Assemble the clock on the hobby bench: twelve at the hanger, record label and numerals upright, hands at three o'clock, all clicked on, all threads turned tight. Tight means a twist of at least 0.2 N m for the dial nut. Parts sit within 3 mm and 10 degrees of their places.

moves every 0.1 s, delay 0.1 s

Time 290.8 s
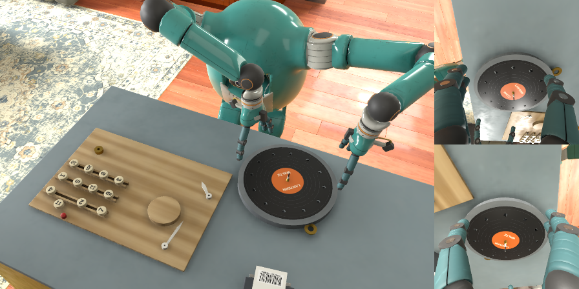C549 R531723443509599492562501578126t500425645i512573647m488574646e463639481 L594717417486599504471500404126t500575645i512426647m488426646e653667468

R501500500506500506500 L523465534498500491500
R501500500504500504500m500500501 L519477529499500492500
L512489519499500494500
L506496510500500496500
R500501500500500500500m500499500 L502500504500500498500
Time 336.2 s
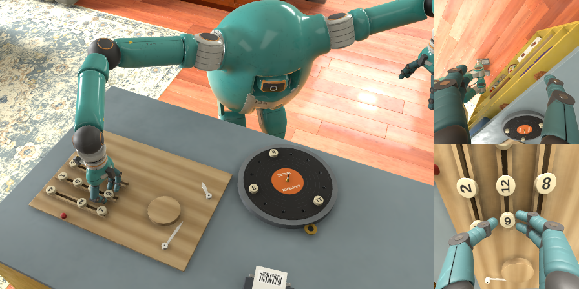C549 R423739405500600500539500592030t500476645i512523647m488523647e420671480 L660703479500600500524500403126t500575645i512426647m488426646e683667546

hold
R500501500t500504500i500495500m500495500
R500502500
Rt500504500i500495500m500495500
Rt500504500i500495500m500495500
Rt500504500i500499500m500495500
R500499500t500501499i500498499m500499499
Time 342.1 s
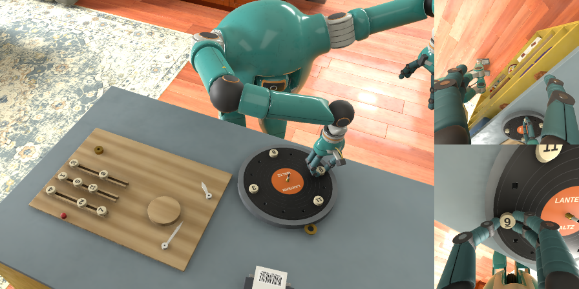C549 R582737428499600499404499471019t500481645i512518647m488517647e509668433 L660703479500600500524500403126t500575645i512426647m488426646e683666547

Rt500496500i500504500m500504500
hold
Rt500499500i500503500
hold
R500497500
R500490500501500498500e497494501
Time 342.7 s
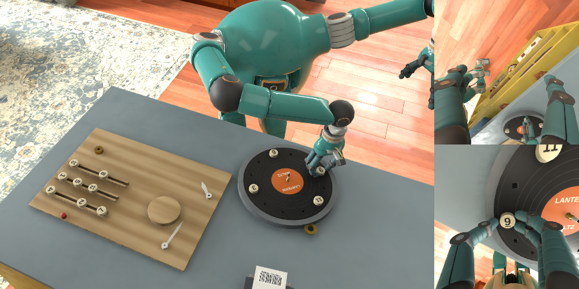C549 R582737428499600499404499471027t500477645i512522647m488520647e509668433 L660703479500600500524500403126t500575645i512426647m488426646e683667547

R504487500502500496500m500502500e496494501
R509491502502500495500t500499500e499496501
R511496503501500495500e501500500
R510500503501500496500
R505507502501500497500
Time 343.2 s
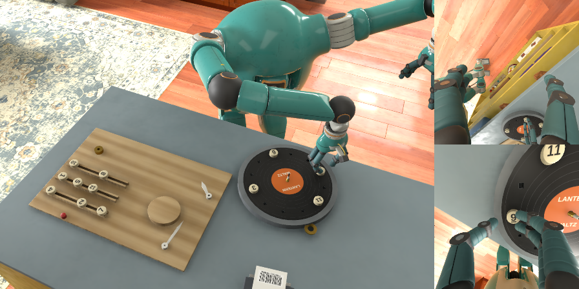C549 R585733428506600501404506471029t500477645i512523647m488522647e508666433 L660703479500600500524500403126t500575645i512426647m488426646e683667547

R500512501
R496515500
R495519500
R496520501m500504502
R498519501i500505503m500506503
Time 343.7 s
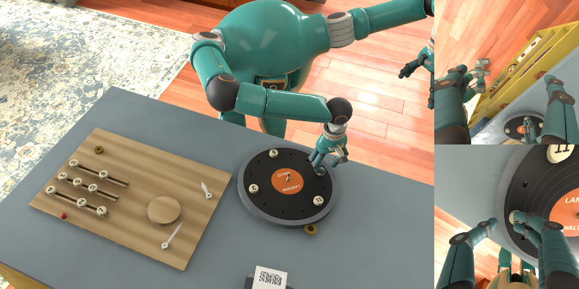C549 R585735429509600501405509471024t500476645i512518644m488518644e507667432 L660703480500600500524500403126t500575645i512426647m488426646e683666547

Ri500507504m500508504
Ri500509505m500510505
Ri500510506m500511506
R499513501i500511506m500512506
R499504501i500512506m500514506
R499498500i500512506m500514506
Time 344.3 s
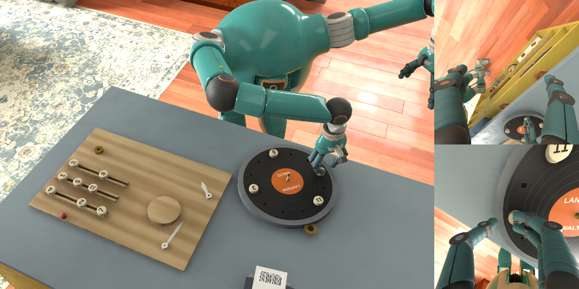C549 R586735429509600501405508471025t500476645i512519645m488518645e507667432 L660703480500600500524500403126t500575645i512426647m488426646e683666547

R498492500i500512504m500514504
R493485499501504500500
R488477497500509500500i500500499m500500499
R476479494500515500500i500494497m500493497
R460489491500520501500i500493497m500492497
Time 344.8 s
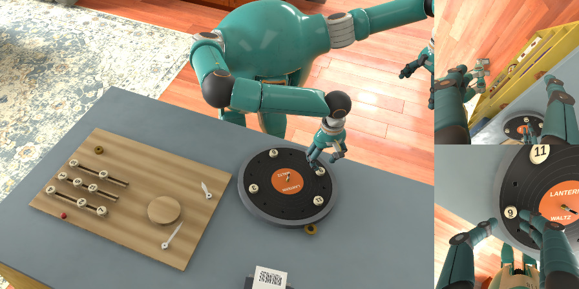C549 R582727428508600501402508480036t500476645i512529649m488530649e504664433 L660703479500600500524500403126t500575645i512426647m488426646e683667547

R446498488500523501500e450490503
R438500486501523501500e444490507
R436500486501523501500e443495510
R436500486500524501500m500499500e444499513
R436501486500524502500e446502516
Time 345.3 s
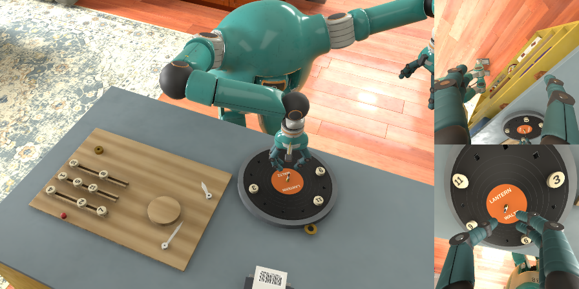C549 R551726421507600498403507522030t500476645i512523647m488524647e477659436 L660703479500600500524500403126t500575645i512426647m488426646e683667546

R436500485501523502500e448502520
R436501485501523501500e451504523
R436500485501523501500e455505525
R436500486501523501500e459507526
R436500486501523502500e463507527
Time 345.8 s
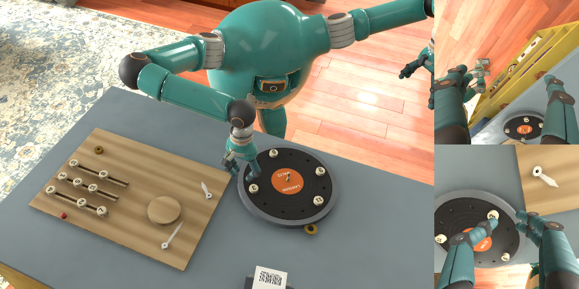C549 R517726413505600497421506562029t500476645i512523647m488523646e450661447 L660703480500600500524500403126t500575645i512426647m488426646e683667546

R436501485501523502500e467507527
R436501485501523501500e472507526
R436500485501523501500
R436500486501523501500
R436500485500524501500
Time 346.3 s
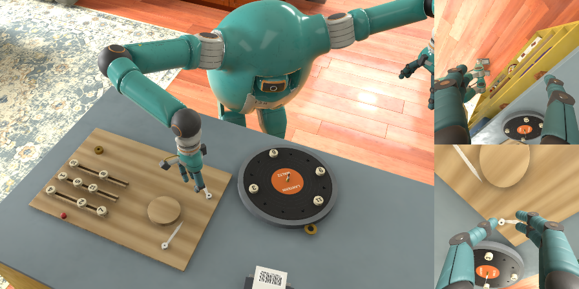C549 R482726405502600497455503589029t500476645i512523647m488523646e433665462 L660703480500600500524500403126t500575645i512426647m488426646e683667546

R436501485500524501500
R436501485501523501500
R436500486501523501500
R437500485501523501500
R437500485501523501500
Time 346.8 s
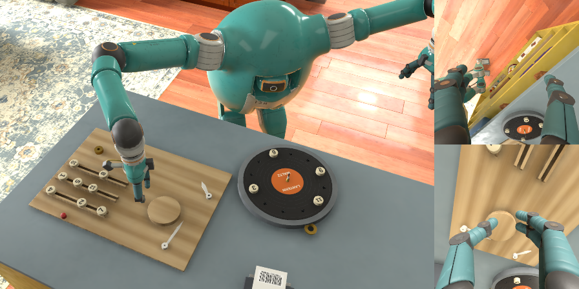C549 R447726398501600499497501600029t500476645i512523647m488523646e426668470 L660703479500600500524500403126t500575645i512426647m488426646e683667546

R441502487501523501500
R449504488500523501500e506499491
R464509491500519501500
R481514495500513500500
R492518498500507500500
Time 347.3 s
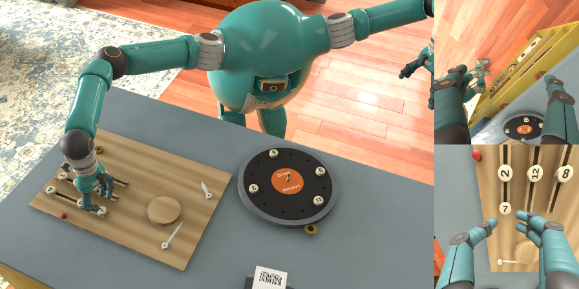C549 R422729392501600500535499593029t500476645i512523647m488523646e428669466 L660703479500600500524500403126t500575645i512426647m488426646e683667546

R497513499
R500507500
hold
hold
hold
R500505500
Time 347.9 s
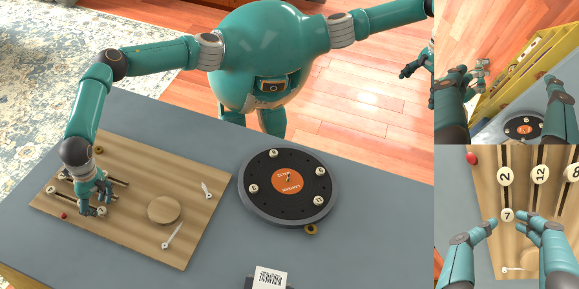C549 R420734391501600500539500592029t500476645i512523647m488523646e428670465 L660703479500600500524500403126t500575645i512426647m488426646e683667546

R501510500
R501512500
R500512500
R500509500
R500505500
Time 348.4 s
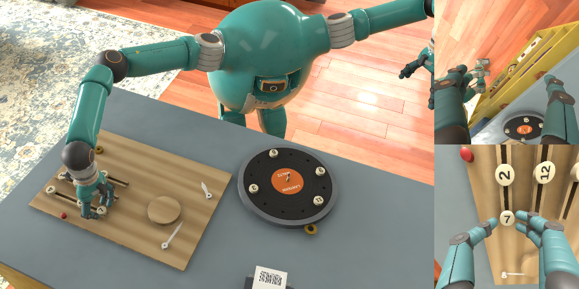C549 R421738391501600500539500592029t500476645i512523647m488523646e428671465 L660703479500600500524500403126t500575645i512426647m488426646e683667546

hold
hold
hold
R500501500t500505500i500495500m500495500
hold
R500501500t500505500i500495500m500495500
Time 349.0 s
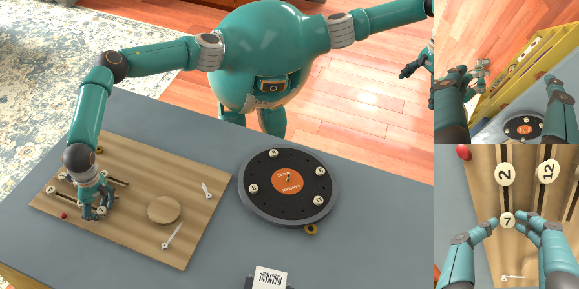C549 R421740391501600500539500592025t500479645i512521647m488521647e428672465 L660703479500600500524500403126t500575645i512426647m488426646e683667546

Rt500505500i500495500m500495500
Rt500502500i500499500m500499500
Rt500505498i500496499m500497499
R500495500t500509496i500493497m500494498
R500487500t500511495i500491496m500493497
R501475501500499500500t500511496i500490497m500492497
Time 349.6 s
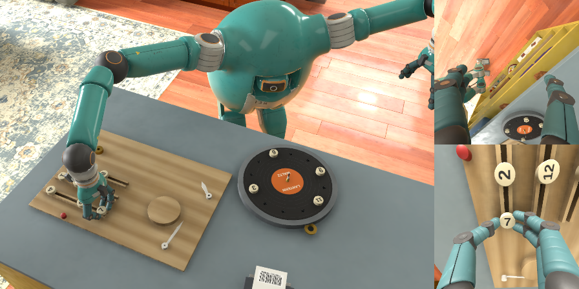C549 R421739391501600500539500592018t500482645i512518647m488517647e428671465 L660703479500600500524500403126t500575645i512426647m488426646e683667546

R504468502500496500500
R514474505500488500500
R527486510500480500500
R543494517500476500500
R555498522500474500500
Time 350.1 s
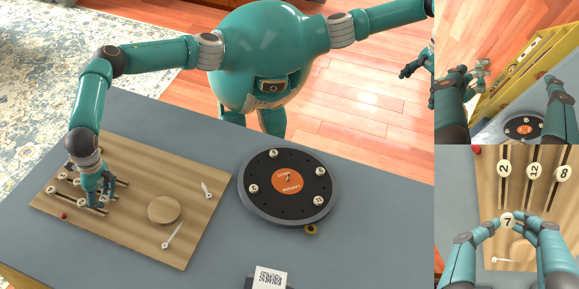C549 R427727394501600500523500597017t500482645i512518647m488516646e426669468 L660703479500600500524500403126t500575645i512426647m488426646e683667546

R562500524501473500500
R564500524501473500500
R564500524500473499500
R564501525500473499500
R564501525501473499500e509493488
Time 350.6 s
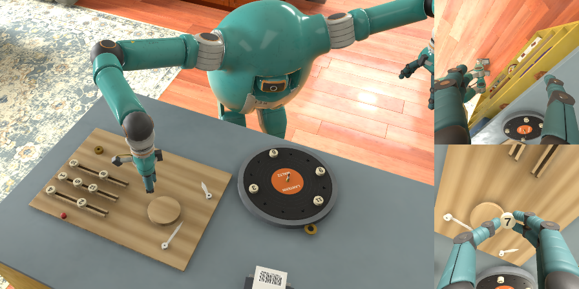C549 R459726406500600499474501596017t500482645i512518647m488516646e424669473 L660703479500600500524500403126t500575645i512426647m488426646e683667546

R564500525501473500500
R564499524500472499500
R563501524501472499500
R563500524501473499500e528489471
R564500524501474500500e534486469
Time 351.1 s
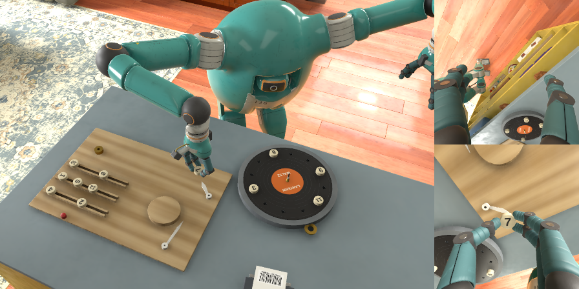C549 R493726419500600499429500571017t500482645i512518647m488516646e432665463 L660703479500600500524500403126t500575645i512426647m488426646e683667546

R564499525500473500500e539487468
R564500525500473499500e544489468
R563500524500473499500e549490470
R563500524501473499500e554490473
R563500524501473499500
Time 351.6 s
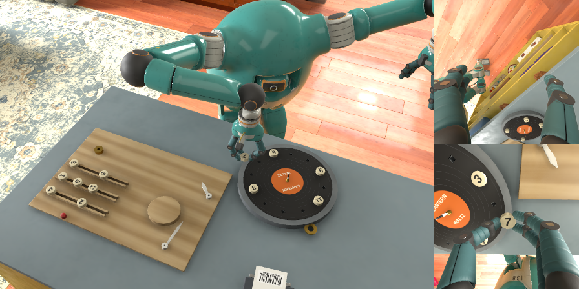C549 R527726433499600499404500528017t500482645i512518647m488516646e454658445 L660703479500600500524500403126t500575645i512426647m488426646e683667546

R562500524500473499500
R556502522500473500500
R547503518500475500500
R531506512500480499500e532503495
R515509506500487499500e516504497
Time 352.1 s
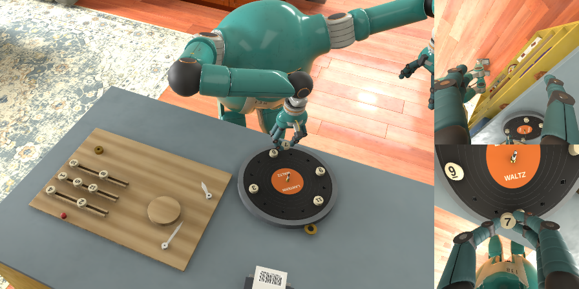C549 R558727445499600500402499478017t500482645i512518647m488516646e485657435 L660703479500600500524500403126t500575645i512426647m488426646e683667546

R505510502500494499500e506504498
R501511500
R500510500
R500508500
R500505500
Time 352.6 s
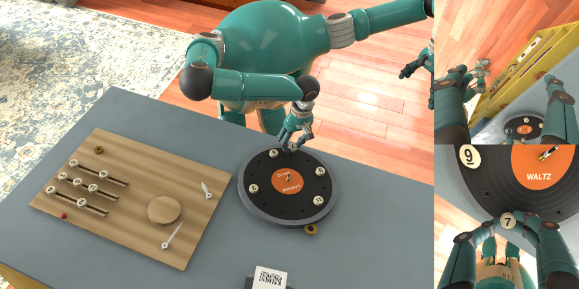C549 R562732446500600500406500466017t500482645i512518647m488516646e490659434 L660703479500600500524500403126t500575645i512426647m488426646e683667546

R500503500
hold
hold
Ri500490496m500493498
hold
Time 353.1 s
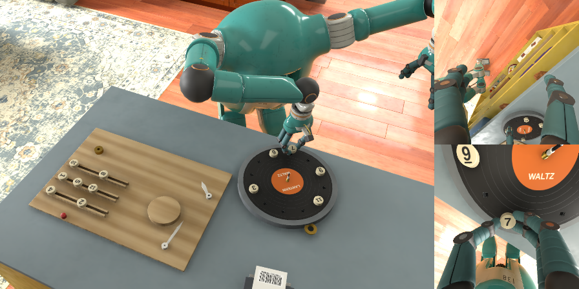C549 R562734446500600500406500467017t500482645i512518647m488516646e490660434 L660703479500600500524500403126t500575645i512426647m488426646e683667546

hold
R500501499497500501500
R500503499495501501500
R500505500496501501500
R499506500
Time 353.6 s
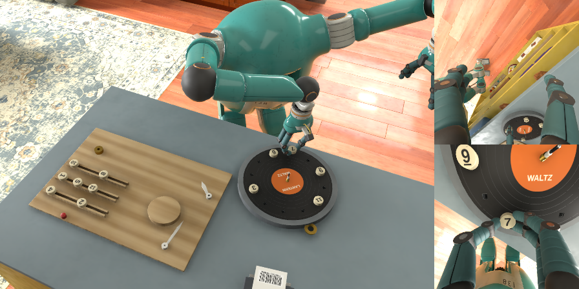C549 R562735446499600495405497468017t500482645i512518646m488516646e491659434 L660703479500600500524500403126t500575645i512426647m488426646e683667546

R499505499
R500505500
R500504500
R500503500
R500502499
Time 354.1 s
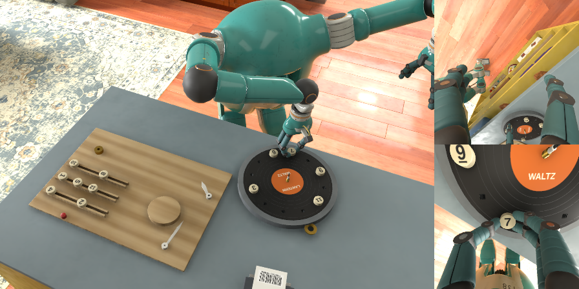C549 R562737446498600495405497468017t500482645i512518646m488516646e492660434 L660703480500600500524500403126t500575645i512426647m488426646e683667546

hold
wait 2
Rt500505498i500495498m500497499
Rt500499500i500499500m500499500
Rt500499500i500501500m500502500
Rt500498500i500503500m500503500
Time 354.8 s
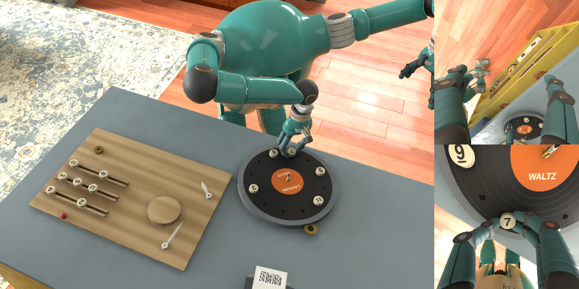C549 R562737446498600495405497468019t500481645i512518646m488516646e492661434 L660703480500600500524500403126t500575645i512426647m488426646e683667546

Rt500497500i500504500m500504500
hold
Rm500503500
hold
R500497500502500499500
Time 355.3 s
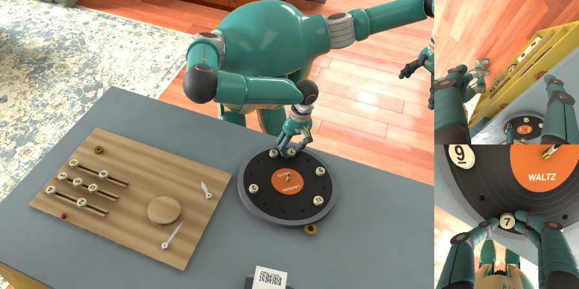C549 R562737446498600494405497468026t500478645i512522647m488521646e492661434 L660703479500600500524500403126t500575645i512426647m488426646e683667546

R500491500505500498500
R503488500505500496500t500499500
R508491503504499495500
R511496504503499495500
R510501503502500496500m500501500
